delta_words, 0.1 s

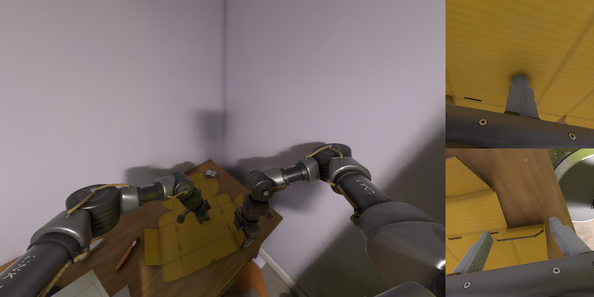R 80 656 312, -16 99 3, 41 9 -91, 85. L -73 689 398, 27 95 13, -41 -1 91, 0. Base. Camera 1546, 0 57 82, 100 0 0

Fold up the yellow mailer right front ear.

R left 7 up 1 away 12 tipaway 0 L down 12 near 1 tipaway 0 open 1 B500500500
